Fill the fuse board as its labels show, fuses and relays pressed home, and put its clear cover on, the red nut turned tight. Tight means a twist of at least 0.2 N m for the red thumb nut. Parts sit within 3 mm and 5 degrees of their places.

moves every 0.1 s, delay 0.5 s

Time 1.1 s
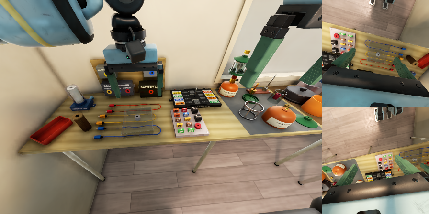C542 R552525292500600500400500491110e616486251 L483549316500600500400500491110e416509282

hold
B500499500
B501497500
B502494500
B504490500
B505486500
B506483500
B506481500
B507478500
B508475500
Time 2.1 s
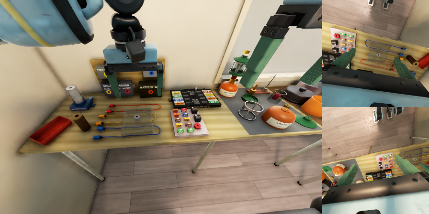C542 R552525292500600500400500491110e616486251 L483549316500600501400500491110e416509283

B509472500
B510470500
B511468500
B512467500
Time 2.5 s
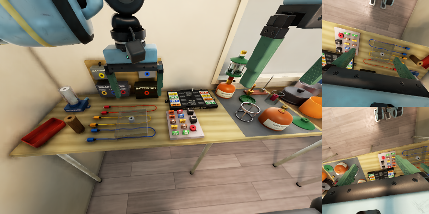C542 R552525292500600500400500491110e616486251 L483549316500600500400500491110e416509282

B512465500
B512463500
B513462500
B513462500
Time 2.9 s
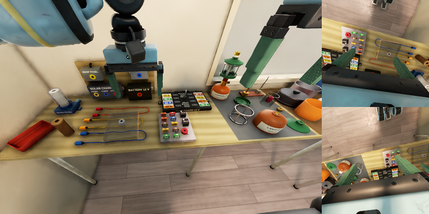C542 R552525292500600500400500491110e616486251 L483549316500600500400500491110e416509282

B513461500
B513460500
B514460500
B514461500
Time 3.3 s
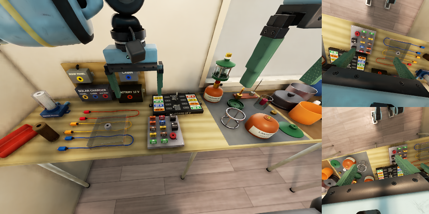C542 R552525292500600500400500491110e616486251 L483549316500600500400500491110e416509282

B513462500
B513462500
B512463500
B512465500
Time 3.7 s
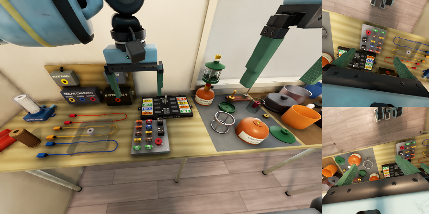C542 R552525292500600500400500491110e616486251 L483549316500600500400500491110e416509282

B511467500
B511468500
B510470500
B509473500
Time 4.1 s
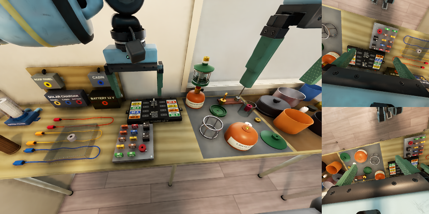C542 R552525292500600500400500491110e616486251 L483549316500600500400500491110e416509282

B508475500
B508478500
B507481500
B506484500
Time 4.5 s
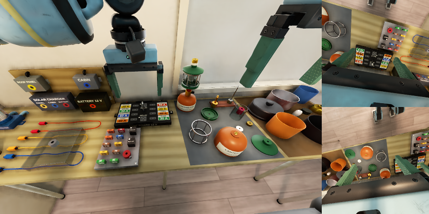C542 R552525292500600500400500491110e616486251 L483549316500600500400500491110e416509282

B504487500
B503490500
B502493500
hold
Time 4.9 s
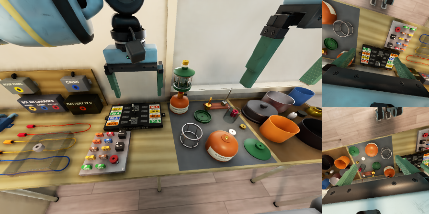C542 R552525292500600500400500491110e616486251 L483549316500600500400500491110e416509282

hold
hold
L493504497500500500460
L486509494500500500460
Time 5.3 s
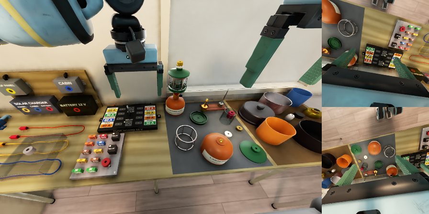C542 R552525292500600500400500491110e616486251 L483549316500600500400500491110e416509282

L475515491500500500460
L465520487500500500460
L459524484500500500460
L457526483500500500474e457514481
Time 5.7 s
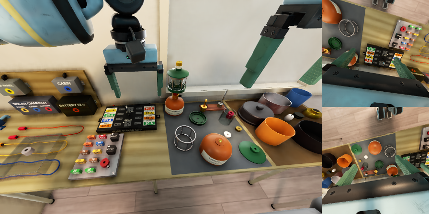C542 R552525292500600500400500491110e616486251 L483549316500600500400500491110e416509282

L457526483e457514477
L456525483e458518475
L457527483e462519474
L458528484e465519472
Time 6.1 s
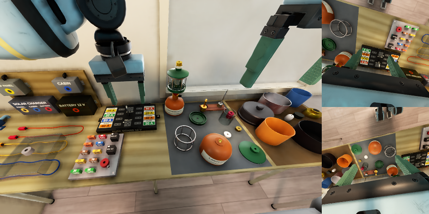C542 R552525292500600500400500491110e616486251 L473555312500600501400500491065e405513280

L464531487e470520474
L471535489500501500500e477520478
L480537492
L488538495
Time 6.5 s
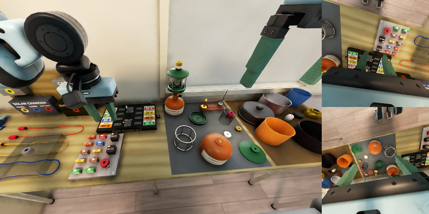C542 R552525292500600500400500491110e616486251 L455566305500600501400500491039e386520271

L494531498
L498522500
L500513501
L500507500
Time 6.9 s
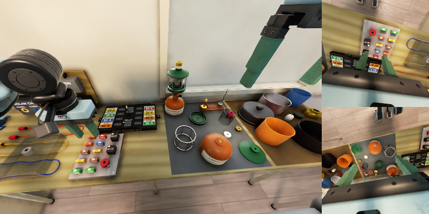C542 R552525292500600500400500491110e616486251 L439580299500600501400500492039e373529259

hold
L500501500
hold
hold
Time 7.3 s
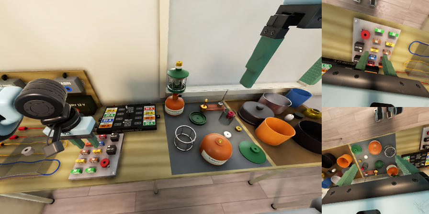C542 R552525292500600500400500491110e616486251 L435593297500600501400500492039e370535257

hold
L501508501
L502516502
L502520502
L501520502e503505504
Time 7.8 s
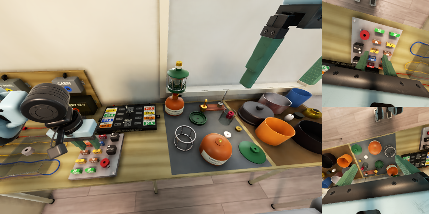C542 R552525292500600500400500491110e616486251 L435595298500600501400500492039e370536257

L501518501
L500515500
L500511500
L500506500
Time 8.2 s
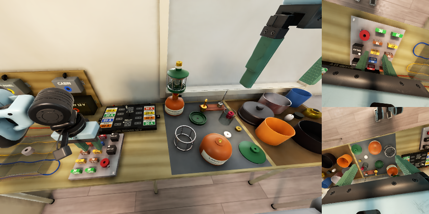C542 R552525292500600500400500491110e616486251 L436600298500600500400500492039e370538258

hold
hold
L500500500500500500461
hold
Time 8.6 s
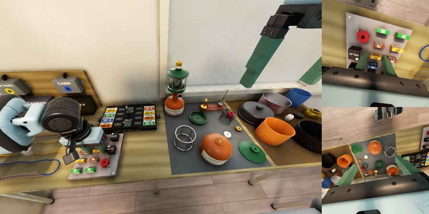C542 R552525292500600500400500491110e616486251 L436607298500600500400500492039e371540259

hold
hold
hold
hold
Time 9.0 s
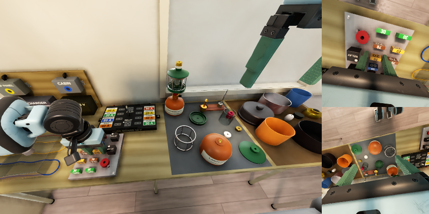C542 R552525292500600500400500491110e616486251 L436608298500600501400500492039e371541259

L500490500
L500478502
L501467509
L502464520
L504475535e517486519
L506490548e521492524
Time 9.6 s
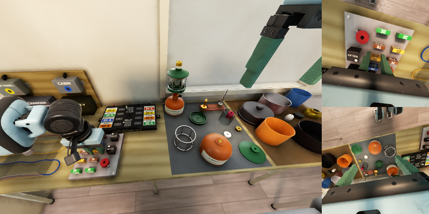C542 R552525292500600500400500491110e616486251 L436608298500600501400500492027e371541259

L507498555e526498528
L507501555500500500500e530500529
L507501555
L507501555
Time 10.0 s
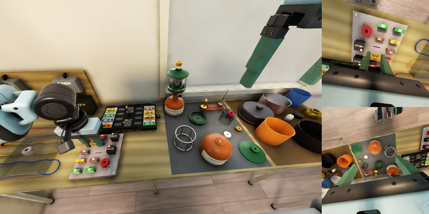C542 R552525292500600500400500491110e616486251 L437596303500600501400500492027e372536260

L507502555
L507501555501500500500
L506505550
L505509544501500500500
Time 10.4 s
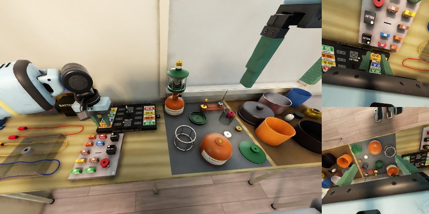C542 R552526292500600500400500491110e616486251 L439593324500600499400500492027e384535272

L503516529
L501521513
L499519503
L499510500e499503501
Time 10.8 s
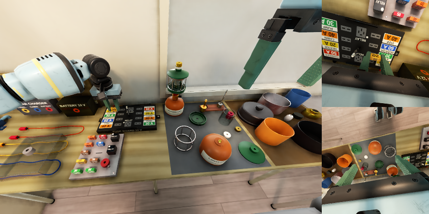C542 R552526292500600500400500491110e616486252 L442594348500600499400500492027e401537284

L500504499e499499501
L500502500e500499500
hold
hold
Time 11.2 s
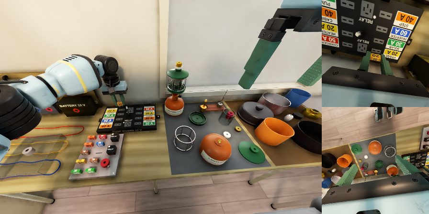C542 R552526292500600500400500491110e616486251 L443599361500600500400500492027e414542290

hold
hold
L499503499
L497505499
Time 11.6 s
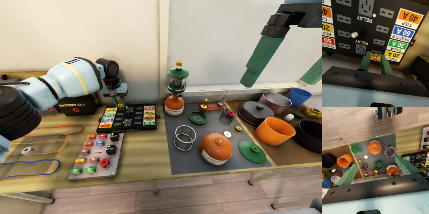C542 R552525292500600500400500491110e616486251 L443601361500600501400500492027e414542290

L498507500
L499508500
L501506500
L500505499
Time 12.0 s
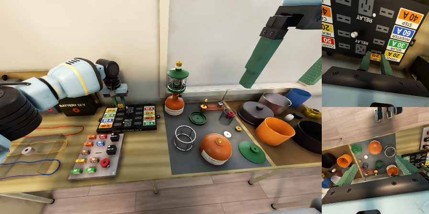C542 R552526292500600500400500491110e616486251 L443602361500600500400500492027e414542290

hold
hold
L500513499
L500520499
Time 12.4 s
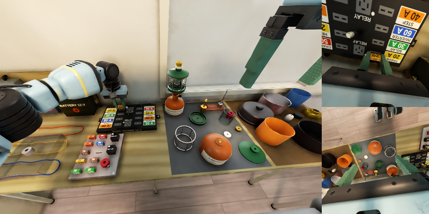C542 R552526292500600500400500491110e616486251 L442604361500600501400500492027e414543290

L500520499
L500521499
L500517499
L500509499
L499504499
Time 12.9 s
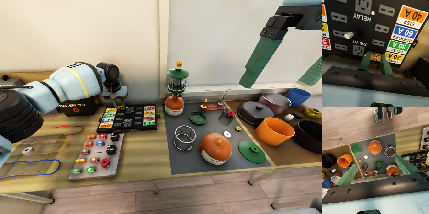C542 R552526292500600500400500491110e616486252 L442606361500600501400500492027e414544290

L500499499
L500498499
hold
hold
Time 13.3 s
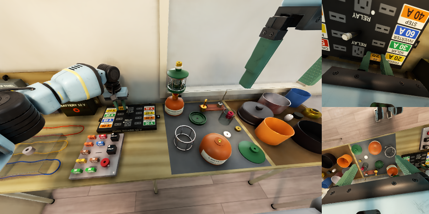C542 R552526292500600500400500491110e616486252 L442607362500600501400500492027e414545290

L500500499500500500500
hold
hold
hold
L500500500500500500500
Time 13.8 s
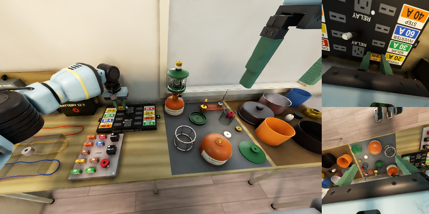C542 R552525292500600500400500491110e616486251 L443607361500600501400500492027e414545289

hold
hold
hold
L500500500500500500511
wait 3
L500498500
L500489499499500500500
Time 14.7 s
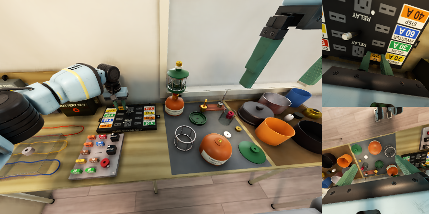C542 R552526292500600500400500491110e616486251 L443607361500600501400500492027e414545290

L500479496
L499472486
L497474472
L496484460e460487482
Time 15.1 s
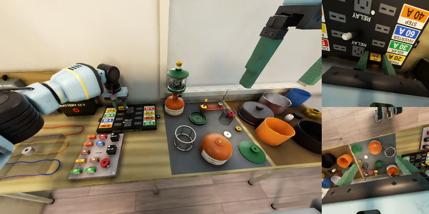C542 R552526292500600500400500491110e616486251 L443607361500600501400500492038e414545290

L496495453e459493479
L496499449e460496476
L496501447e463499475
L496500447e467498475
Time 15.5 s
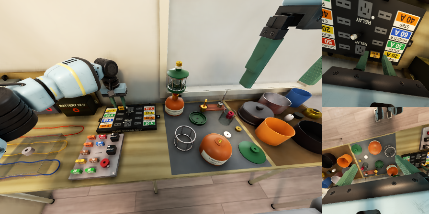C542 R552526292500600500400500491110e616486251 L443599358500600501400500492038e410541288

L495501447e472498476
L496500447
L496501447
L496503447
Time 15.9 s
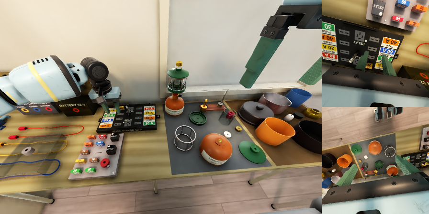C542 R552525292500600500400500491110e616486251 L441595339500600501400500492038e393537279

L496500448
L496500447e480498474
L496503449e484498476
L497516460
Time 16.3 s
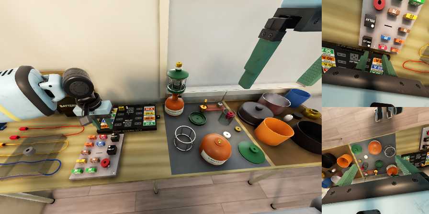C542 R552526293500600500400500491110e616486252 L440596317500600501400500492038e380537269

L499527474
L499528487
L500522496
L500514500
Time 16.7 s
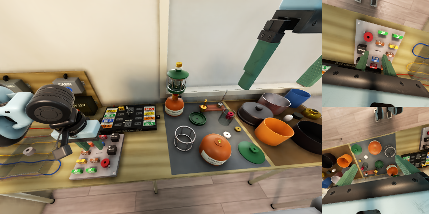C542 R552526292500600500400500491110e616486252 L438596294501600501400501492038e370538258

L500507500
L500503500
hold
hold
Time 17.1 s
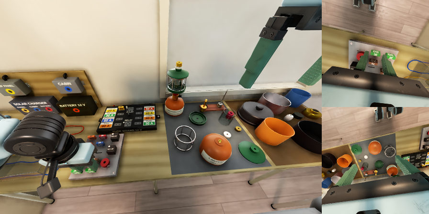C542 R552526292500600500400500491110e616486251 L437604282501600500400501492038e367541252

L500500500500500501461
hold
hold
hold
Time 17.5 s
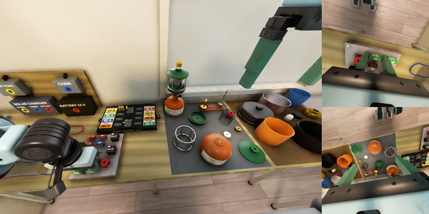C542 R552526292500600500400500491110e616486251 L437608282501600500400501492038e367543252

hold
hold
L500490500
L500480502
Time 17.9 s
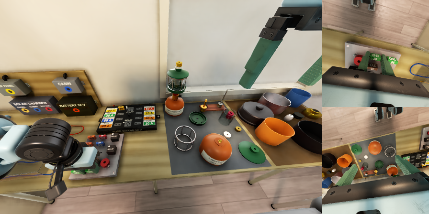C542 R552526292500600500400500491110e616486251 L437608282500600500400500492028e367543253

L501469508
L502464516e504480506
L503474532
L504489546
L505498552
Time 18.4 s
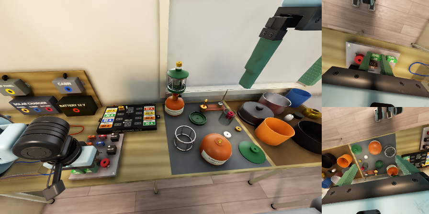C542 R552526292500600500400500491110e616486251 L437605282500600500400500492027e367543253

L505500553
L505501553e523499526
L505500553501500499500e523498524
L505500553e525500524
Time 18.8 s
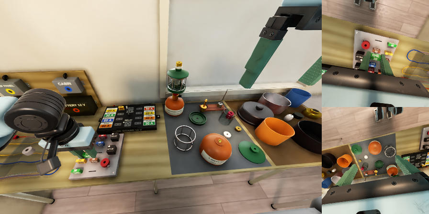C542 R552526292500600500400500491110e616486252 L438593292500600500400500492027e369536256

L505501553e528503525
L505501553e532500525
L505502552
L505506550
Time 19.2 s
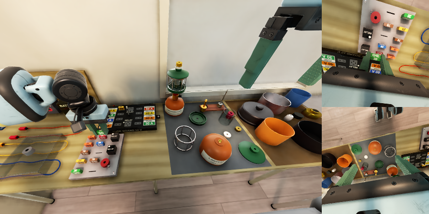C542 R552526292500600500400500491110e616486252 L440593315500600499400500492027e378536267

L504513543
L502517526
L500520509
L499516501
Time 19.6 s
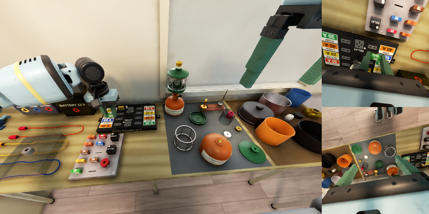C542 R552526292500600500400500491110e616487251 L442593337501600499400500492027e390537278

L499509500
hold
L500502500
hold
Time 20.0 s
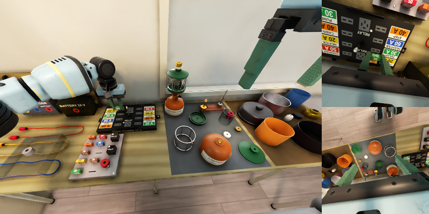C542 R552526292500600500400500491110e616486251 L443598352500600500400500492027e404540286

hold
hold
L500503500
L500506501
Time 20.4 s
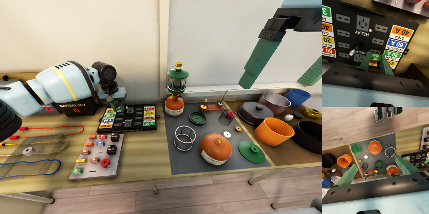C542 R552526292500600500400500491110e616486251 L443602352500600500400500492027e404542286

L500508501
L500508500
L500506500
L500505500
hold
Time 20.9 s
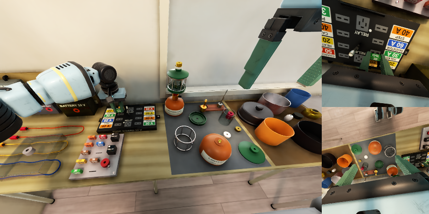C542 R552526292500600500400500491110e616486252 L443603352500600500400500492027e404543286

hold
L500513500
L500520500
L500520500
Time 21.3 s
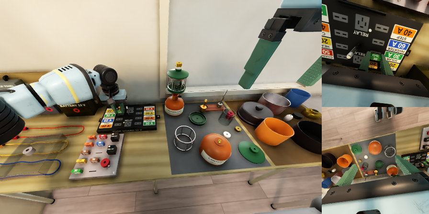C542 R552526292500600500400500491110e616486252 L443605353500600501400500492027e404544286

L500521500e501506501
L500514500
L500509500
L500504500
L500499500
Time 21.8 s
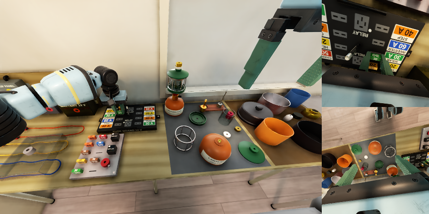C542 R552526292500600500400500491110e616486252 L443606353500600501400500492027e405545287

L500498500
hold
hold
L500498500500499499511
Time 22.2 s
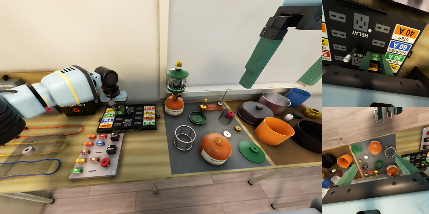C542 R552526292500600500400500491110e616486252 L443607353500600501400500492027e405544287

hold
L500498500500500500500
hold
L500496500
L500487500
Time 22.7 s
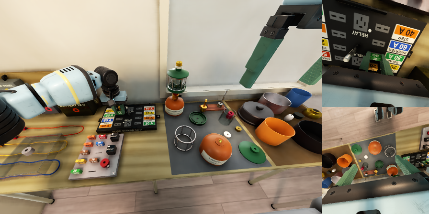C542 R552525292500600500400500491110e616486251 L443607352500600500400500492027e405544286

L499478492
L496473479
L493478466e470484483
L491489456
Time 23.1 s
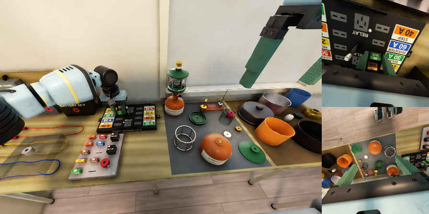C542 R552526292500600500400500491110e616486251 L443606352500600500400500492038e405544286

L491498450
L491501448
L490500448
L490501447e470497471
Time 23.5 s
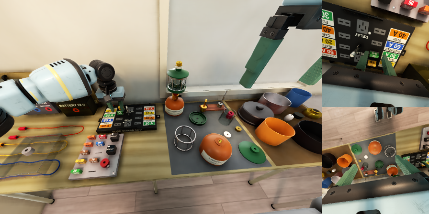C542 R552526292500600500400500491110e616486251 L443598348500600501400500492038e400540284

L492509454
L494522466
L497529481
L499526492
